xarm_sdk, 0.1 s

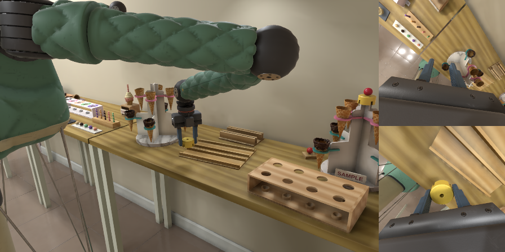R 580 -187 105, 0 0 -100, 91 -42 0, 50. L 672 412 424, -1 0 -100, 64 -77 -1, 39. Base. Camera -132 -1004 555, 63 71 -33, 74 -67 -4
right.set_servo_cartesian([579.6, -186.7, 104.8, 179.9, -0.2, 65.2])
right.set_gripper_position(390)
left.set_servo_cartesian([672.1, 411.8, 424.2, -179.6, 0.2, 39.6])
left.set_gripper_position(298)
base.move(0.0, 0.0, 0.0)

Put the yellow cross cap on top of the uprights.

right.set_servo_cartesian([593.0, -142.0, 147.5, 179.9, -0.1, 69.2])
right.set_gripper_position(315)
left.set_servo_cartesian([672.7, 413.1, 423.1, -179.7, 0.2, 39.6])
